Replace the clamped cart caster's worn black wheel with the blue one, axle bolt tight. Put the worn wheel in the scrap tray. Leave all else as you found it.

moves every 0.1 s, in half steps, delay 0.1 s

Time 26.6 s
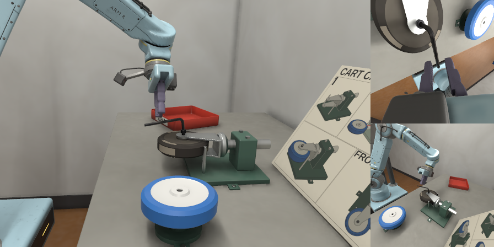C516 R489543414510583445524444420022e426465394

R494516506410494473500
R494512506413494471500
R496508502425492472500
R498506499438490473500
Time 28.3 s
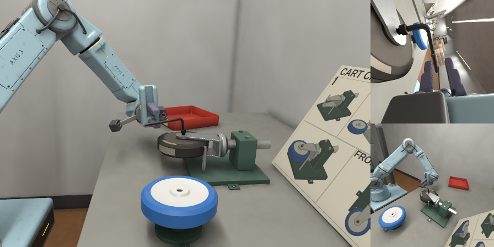C516 R488547411532500405491400497022e422490432

R506496484501502498500
R502496494
hold
R498498499500500500478
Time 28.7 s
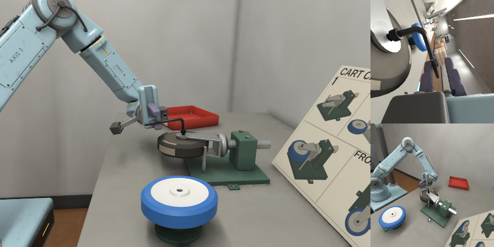C516 R489547407531501405488401495022e423488430

hold
R500500500
hold
hold
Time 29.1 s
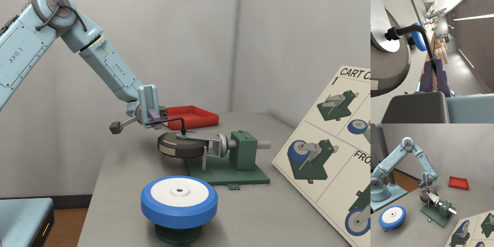C516 R489547407531501405488401495006e423488430

hold
hold
hold
R502498501499498502500
R503496502497498505500
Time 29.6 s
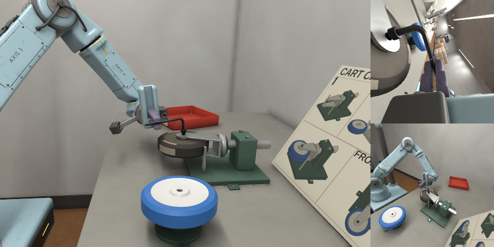C516 R489547407531501405488401496006e423488430

R503492502496498509500
R505490503496498514500
R505484503496498514500
R504480505496498509500
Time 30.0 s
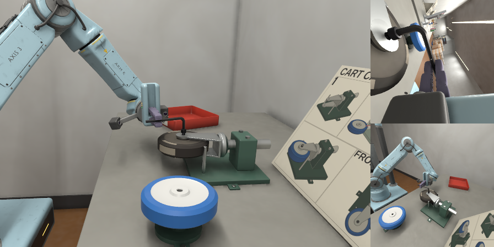C516 R490545407532500405497400499006e422488430

R502482504
R502488501
R500494500
hold
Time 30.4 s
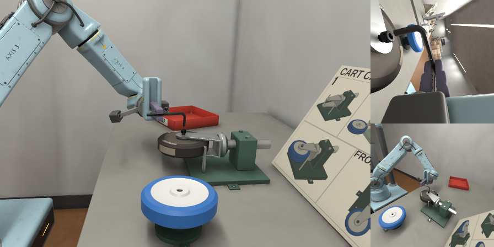C516 R490542408533500405500400500006e421486428

hold
hold
R497500501505502496500
R494502506511506491500
R489504509523510484500
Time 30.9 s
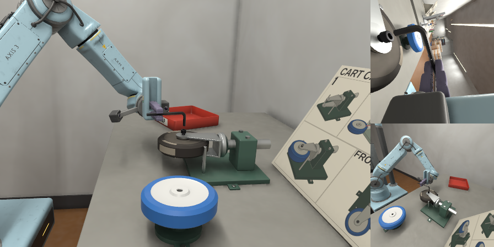C516 R490542408532501405499400499006e421486428

R487506513534514474500
R484506513544518467500
R482510519550522461500
R482514524557526458500
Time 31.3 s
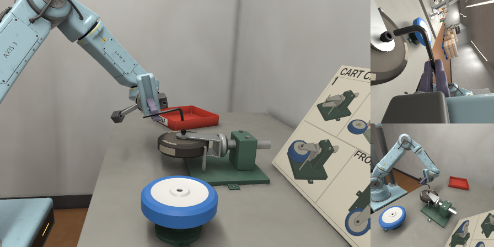C516 R486543411523522405476407473006e422481423

R480518530562528454500
R479522532565534452500
R477528535565540452500
R479532539566544455500
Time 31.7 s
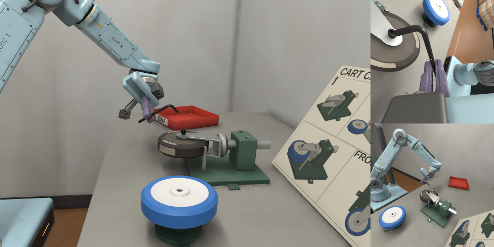C516 R483547417517552416443436448006e422476416

R478536541568548459500
R478538543565550467500
R478542543565554474500
R481544543560552482500
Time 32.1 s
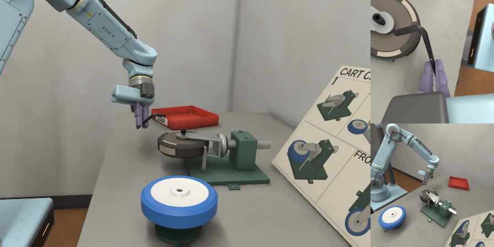C516 R478554426512583445412483455006e421470407

R483546539555550489500
R484548538548548496500
R486548532544542503500
R488548526536534504500
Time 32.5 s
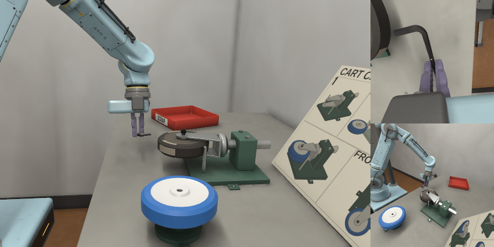C516 R474564435506598479401504489006e421467402

R491544518530526506500
R495538511523516506500
R499530504518506502500
R500522500513500499500
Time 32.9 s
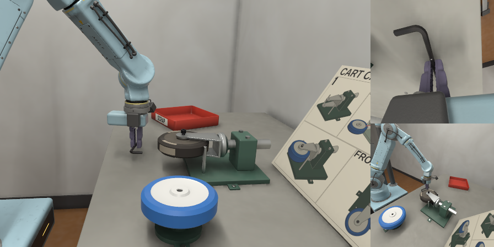C516 R472573439501600501401500511006e425468401

R500514500508500498500
R500506500
hold
hold
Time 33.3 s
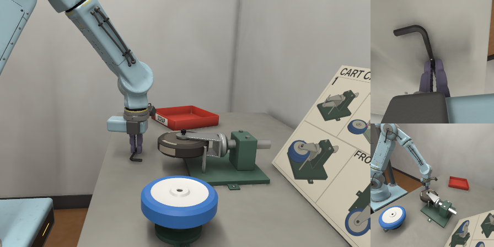C516 R472576439502600508401501511006e427468400

R500502500500500500510
hold
hold
hold
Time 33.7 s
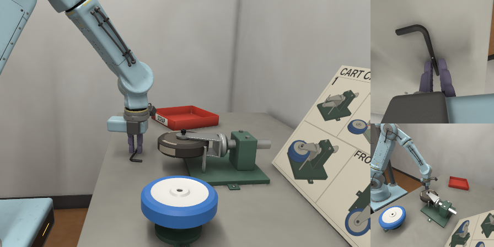C516 R473576439502600508401501511015e427468400

R497496501
R498486499
R505470496496494499506
R513452494487488498500
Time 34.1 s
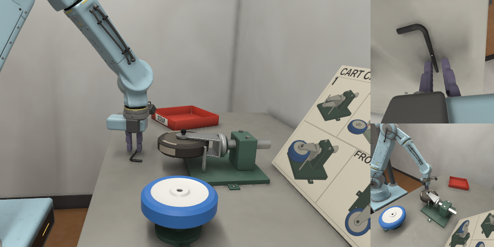C516 R472574439501600508401501510016e426467399

R530440484471476493500e474496509
R552430469454460486500e477504523
R572428457440448482500e487512530
R588428448434444480500e497516534
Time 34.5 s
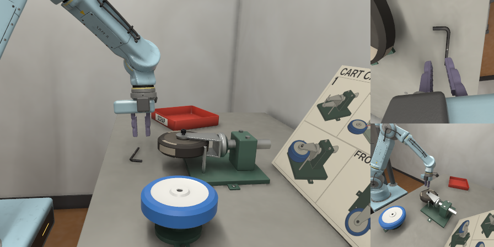C516 R481561434509598483401507486022e422466400

R590436447432444479500
R588450448434446480500
R569472457448456484500
R547492469466470489500
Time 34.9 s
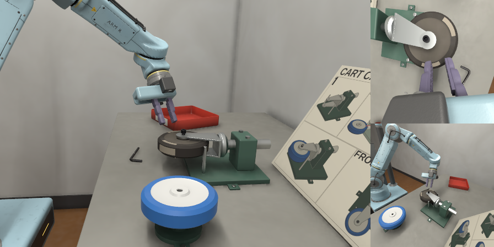C516 R500548422538577448418503443022e421470408

R524502482480484494500
R509504494
hold
hold
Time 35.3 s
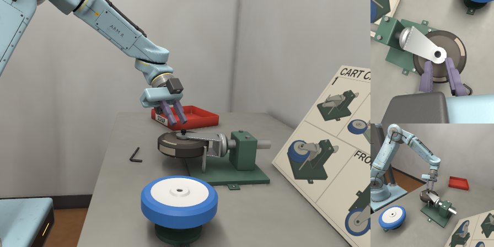C516 R503548420544571445422500437022e422472410

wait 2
R502504494
R502510489
R506516484
R508518484
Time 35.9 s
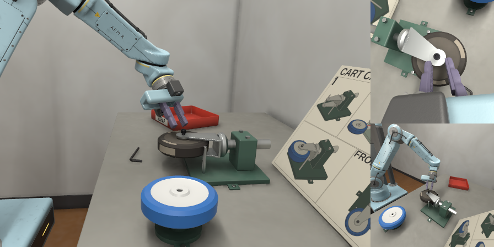C516 R504550418544571445422500437022e422472410

R507516486
R506510492
R501504496
hold
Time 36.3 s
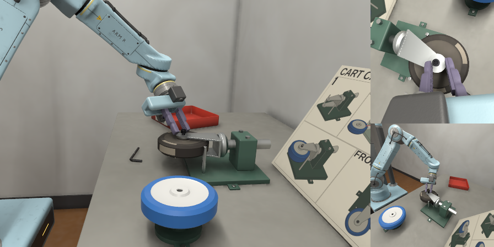C516 R505553416544571445422500437022e423472410

hold
hold
R500500500501500498478
hold
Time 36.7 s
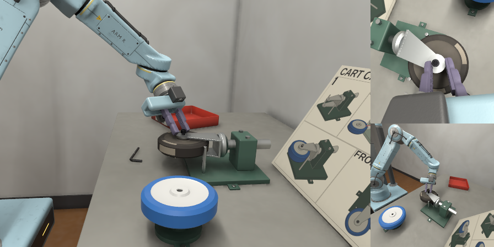C516 R505553416544571445422500437022e423472410

hold
hold
hold
hold
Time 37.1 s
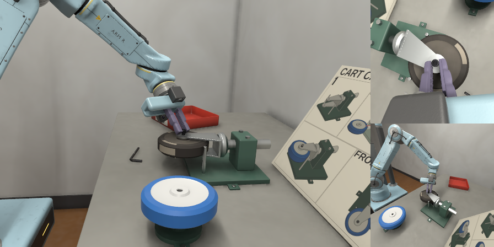C516 R505553416545571445422501437012e423472410

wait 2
R500500500500492500500
R500500500500484500500
R497498501500470500500
R497498501499460502500
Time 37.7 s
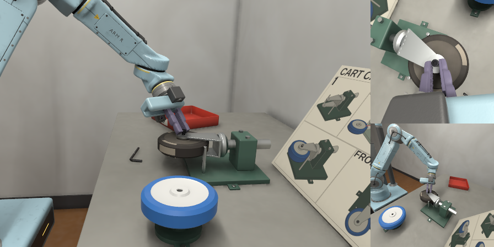C516 R505553416548571448426501433012e422471409

R497496501500454500500
R499494502500458500500
R497482501500472500500
R499468502
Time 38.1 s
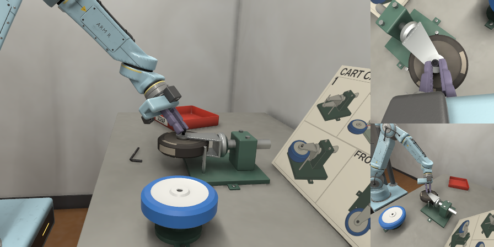C516 R505552416561571465450500413012e418466401

R500448500502498501500
R499436502502500504500
R493448510508500517500
R484474523513500531500
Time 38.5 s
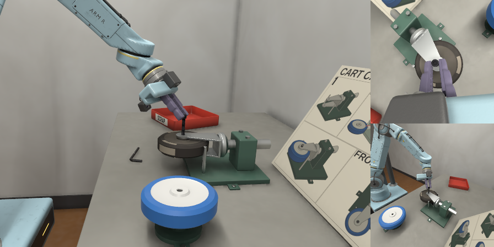C516 R504542416562572468454500411012e416462393

R473506540521500545500
R461528563526498558500
R451548585531496566500
R443560599533496573500
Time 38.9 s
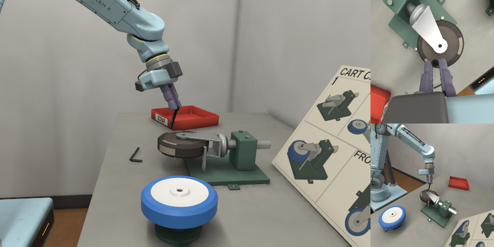C516 R499541425536591480455499411012e420462390

R439570606536496577500
R436578614538496580500
R437578609536496577500
R442576601534494571500
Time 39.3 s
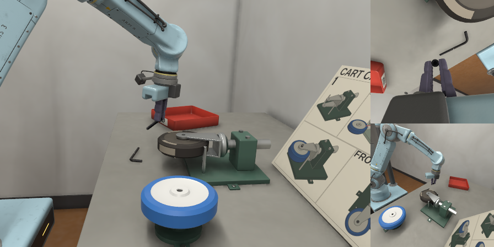C516 R486555447483598505459498409012e437471399

R457568579528496559500
R471558555521498545500
R483546529513498528500
R492536509506498513500
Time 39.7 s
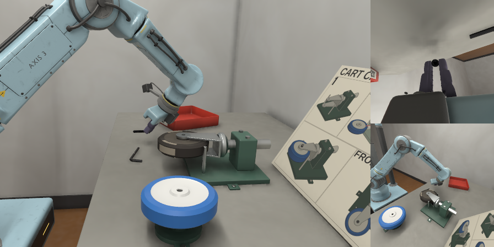C516 R476569465443579523463500407012e455486406

R497526501501500506500
R501518498
R500510500
R500504500
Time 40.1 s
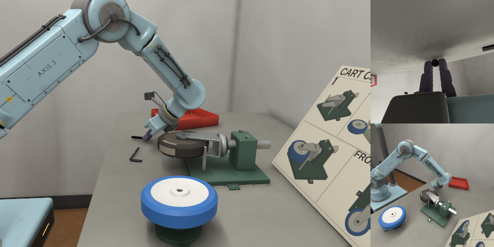C516 R476575466438575524463500407012e459490408

hold
hold
R500502500500500500510
R500502500500500500508
hold
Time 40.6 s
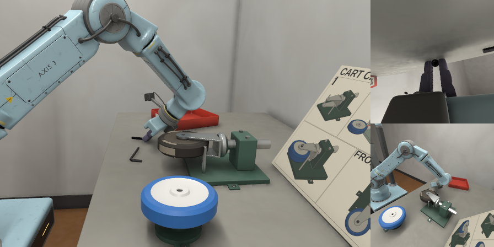C516 R476575466438575524463500407013e459490408

hold
hold
R501500503
hold
R503498502
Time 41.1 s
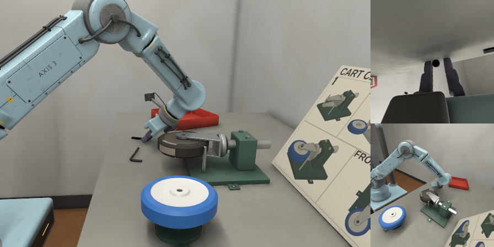C516 R476575466438575524463500407020e459491408

R507490500
R516474494499498497500
R521466487494492494526
R517474482487482487500
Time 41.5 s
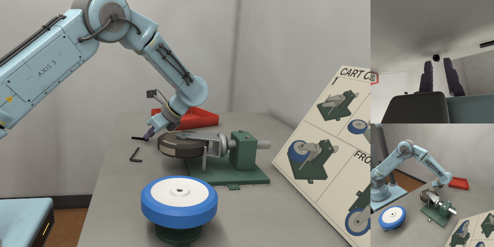C516 R479570465439577522466499406020e459490407

R511484476480472479500
R505490467473464472500
R503494459468458469500
R501496452462450463500
